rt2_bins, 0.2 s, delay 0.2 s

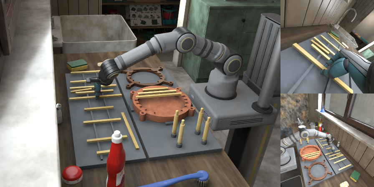R 631 -70 38, 15 0 -99, 0 -100 0, 2, tips 13 29 105, 13 51 106, 5 36 63. Base. Camera 793 1138 779, -25 -82 -51, -97 25 6

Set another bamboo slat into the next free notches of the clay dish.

0 128 128 131 128 128 128 254 128 131 127 128 126 128 128 128 127 128 128 128
